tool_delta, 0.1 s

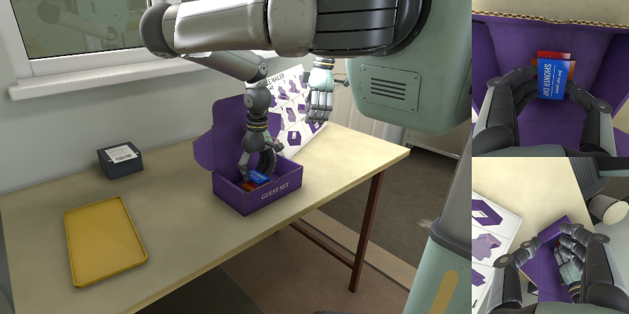R 231 340 915, -14 98 -11, 14 -9 -99, 30, tips 0 -25 145, 23 23 147, 0 23 146, -23 23 147. L 52 484 821, -1 100 0, -78 -1 -62, 43, tips 0 33 145, 23 -27 147, 0 -27 147, -23 -28 147. Base. Camera 544, -1 46 89, 100 2 0

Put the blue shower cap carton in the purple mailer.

R500500500500500500501t500500500i500500500m500500500r500500500 L500501500500500500485t500494499i500503499m500503499r500503499 B500500500
